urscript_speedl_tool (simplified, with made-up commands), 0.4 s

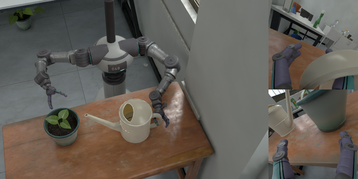R -387 1456 1054, 60 18 -78, -77 39 -51, 83, tips 0 -50 96, 8 49 97, -8 49 97. L 155 1460 916, 15 0 -99, -90 -42 -14, 41, tips 0 27 96, 8 -24 97, -8 -26 97. Camera 1543, 1 79 62, 100 -1 0

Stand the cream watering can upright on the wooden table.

right: speedl(in_tool([0.000, 0.000, 0.000, 0.00, 0.00, 0.00]), a=5)
right: rq_move(0)
right: set_thumb([0.000, 0.000, 0.000])
right: set_index([0.000, 0.000, 0.000])
right: set_middle([0.000, 0.000, 0.000])
left: speedl(in_tool([-0.002, -0.002, -0.002, 0.01, -0.01, 0.34]), a=5)
left: rq_move(135)
left: set_thumb([0.000, 0.000, 0.000])
left: set_index([0.000, 0.000, 0.000])
left: set_middle([0.000, 0.000, 0.000])
